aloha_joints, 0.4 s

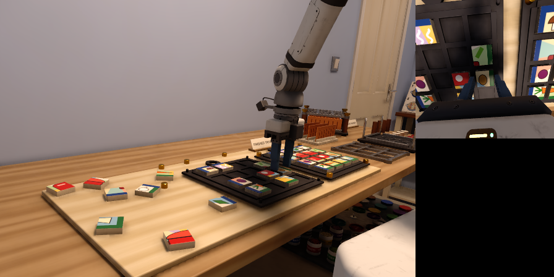R joints 18 37 110 0 33 -25, 545 -155 50, 1 0 -100, 13 -99 0, 45. Torso joints 537. Base. Camera -15 506 292, 79 -58 -21, -58 -81 6
[0.309, 0.650, 1.912, 0.002, 0.570, -0.436, 0.41, 0.537, 0.000, 0.000, 0.000]

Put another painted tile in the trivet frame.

[0.147, 0.629, 1.895, -0.002, 0.604, -0.302, 0.47, 0.537, 0.000, 0.000, 0.000]
